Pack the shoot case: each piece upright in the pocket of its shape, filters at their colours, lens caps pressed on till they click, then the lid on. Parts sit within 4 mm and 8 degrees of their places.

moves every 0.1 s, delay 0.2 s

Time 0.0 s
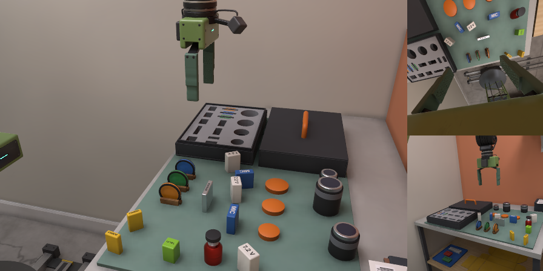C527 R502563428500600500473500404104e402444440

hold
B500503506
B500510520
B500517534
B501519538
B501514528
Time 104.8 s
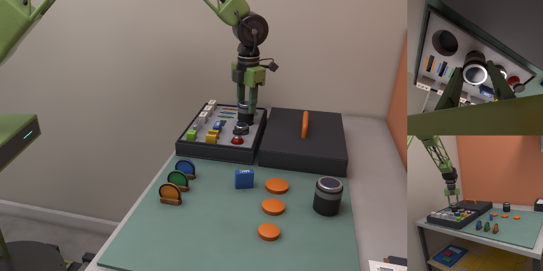C527 R536608506500600500549500413049e447472496

R500502500
R500506500
R500507499
R500507499
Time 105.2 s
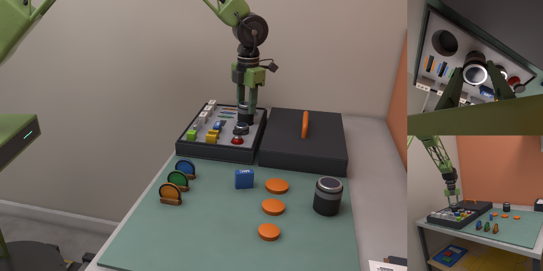C527 R536609506500600500549500413049e447472496

R500507500
R500509501
R500511500
R500512500
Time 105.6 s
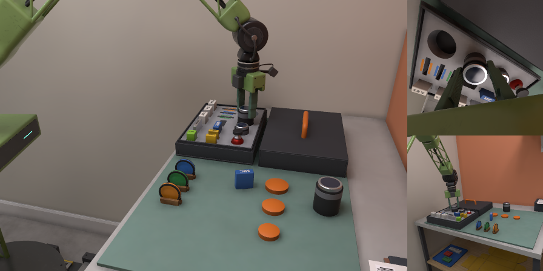C527 R536613506500600500549500413049e449474496

R500510500
R500506500
hold
hold
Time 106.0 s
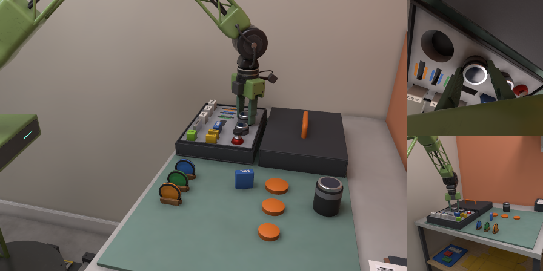C527 R536617506500600500549500413049e451476496

R500500500
hold
R500500500500500500510
R500500500500500500508
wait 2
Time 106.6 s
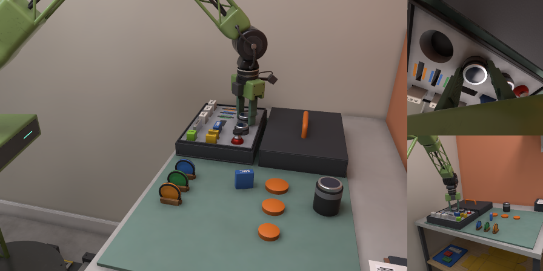C527 R536618506500600500549500413058e451476496

R500498500
R500488500
R500477497
R498472484500502500500
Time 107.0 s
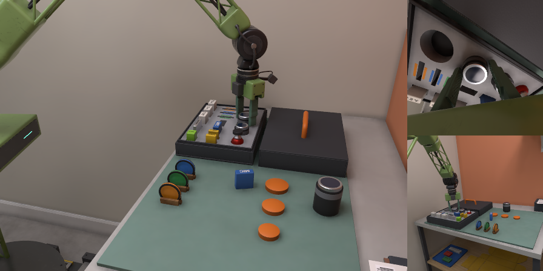C527 R536616506500600500549500413057e450475496

R496475468500505500495
R494483456500507500500
R493490451500508500492
R494496449500509501500
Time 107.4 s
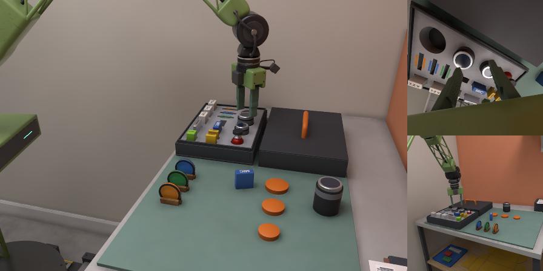C527 R534605494501600500543500410052e445469489

R494497449500509501495
R494498449500508500500
R494500448500508500495
R494502448500508500500
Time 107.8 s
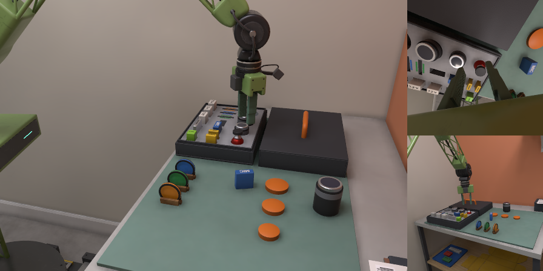C527 R532604472500600500531500405043e443467476

R494503449500508500496
R493506450499508500500
R494510451499508500500
R495516457500507500500
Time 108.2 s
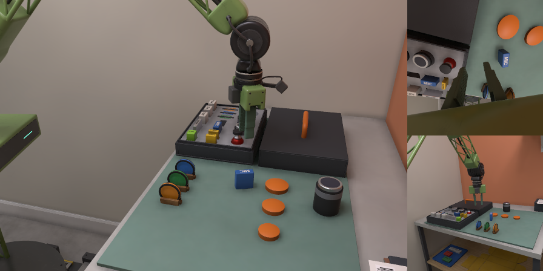C527 R529605449500600500519500402034e442468463

R496521465500506500500
R498522479
R499518490499502500500
R500512497
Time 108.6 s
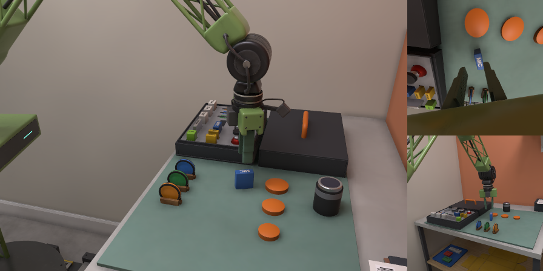C527 R528614434500600501511501401034e445472454

R500508499500500500500
hold
hold
hold
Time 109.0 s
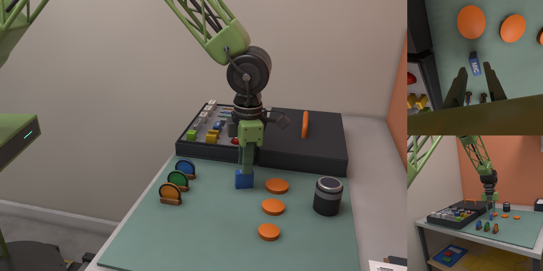C527 R528617433500600500510500401034e446474453

hold
R500504500
R500509500
R501513500
R500513500
R500511500
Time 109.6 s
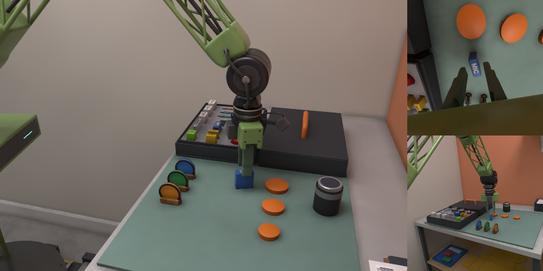C527 R528620433500600500510500401034e448476452

R500509500
hold
R500502500
R500500500500500500466
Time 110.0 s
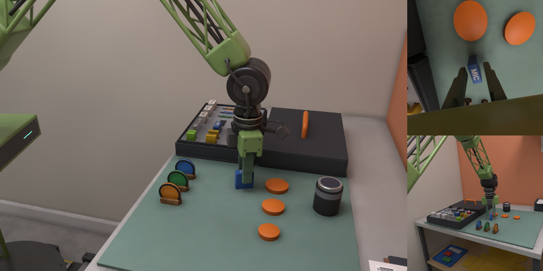C527 R528624433500600500510500401034e450478452

hold
hold
hold
hold
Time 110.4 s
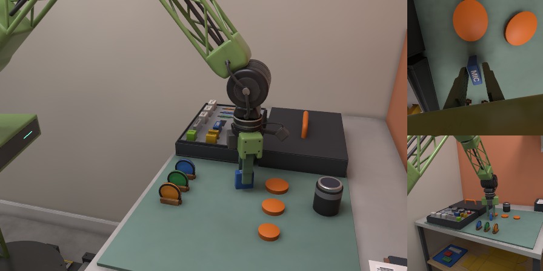C527 R528624433500600500510500401019e450478452

hold
hold
hold
R499490501
R499479502500499500500
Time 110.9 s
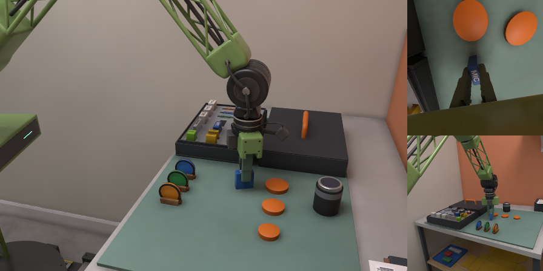C527 R528624433500600500510500401017e450478452

R498466508500496500500
R498459516500493500500
R497459526500488500500
R496466534500484500500
